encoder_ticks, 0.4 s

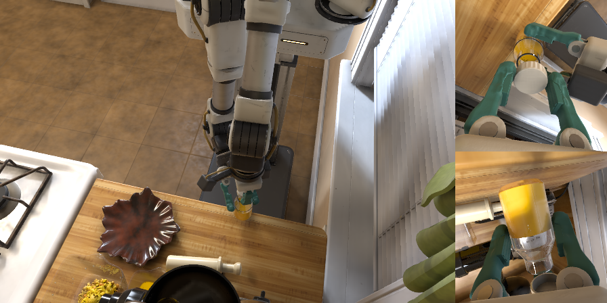R joints -30 76 -3 107 -2 -68 3, 474 41 63, 78 46 -42, -50 87 0, 43. L joints -37 54 -24 95 32 38 110, 476 43 136, 0 0 -100, -92 -40 0, 33. Torso joints 891. Camera 801 82 787, -53 -12 -84, -23 97 0
1704,2911,2016,3261,2028,1277,2082,43,1630,2662,1781,3131,2415,2475,3294,33,891

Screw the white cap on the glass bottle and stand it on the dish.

1703,2909,2016,3264,2028,1276,2082,33,1641,2666,1795,3124,2396,2470,3309,0,890
